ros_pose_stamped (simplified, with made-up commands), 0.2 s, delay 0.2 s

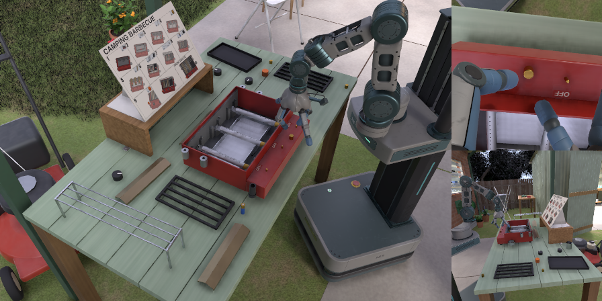R 414 -43 158, 0 0 -100, 100 8 0, 35, tips 0 -27 157, 124 0 138, 0 27 157, -124 0 139. Base. Camera 951 957 1167, -19 -67 -72, -96 28 -1
pose: {position: {x: 0.4143, y: -0.0429, z: 0.1581}, orientation: {x: -0.679, y: -0.734, z: -0.001, w: 0.001}}
gripper: {position: 0.0353}
thumb: {thumb_x: 0.0000, thumb_y: -0.0269, thumb_z: 0.1572}
index: {index_x: 0.1240, index_y: 0.0000, index_z: 0.1381}
middle: {middle_x: 0.0000, middle_y: 0.0274, middle_z: 0.1574}
ring: {ring_x: -0.1236, ring_y: 0.0000, ring_z: 0.1385}
base: {forward: 0.0000, left: 0.0000, turn_left: 0.000}

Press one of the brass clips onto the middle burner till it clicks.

pose: {position: {x: 0.4129, y: -0.0406, z: 0.1457}, orientation: {x: -0.620, y: -0.785, z: 0.000, w: 0.001}}
gripper: {position: 0.0269}
thumb: {thumb_x: 0.0000, thumb_y: -0.0229, thumb_z: 0.1552}
index: {index_x: 0.1220, index_y: 0.0000, index_z: 0.1401}
middle: {middle_x: 0.0000, middle_y: 0.0194, middle_z: 0.1544}
ring: {ring_x: -0.1216, ring_y: 0.0000, ring_z: 0.1395}
